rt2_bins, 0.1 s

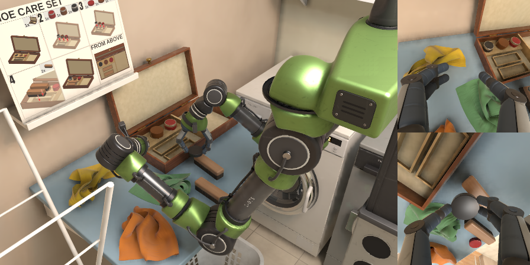R 534 17 973, -1 0 -100, -70 -71 0, 45, tips 0 -30 145, 12 31 146, -12 33 146. L 630 238 1041, 68 -27 -67, -35 -94 3, 55, tips 0 37 145, 12 -36 147, -12 -35 146. Base. Camera -179 808 1815, 53 -61 -59, -75 -66 -1

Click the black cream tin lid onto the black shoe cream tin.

0 143 132 127 128 128 126 194 128 128 128 128 128 128 128 128 128 128 128 128 128 128 128 144 128 128 128 128 128 128 128 128 128 128 128 128
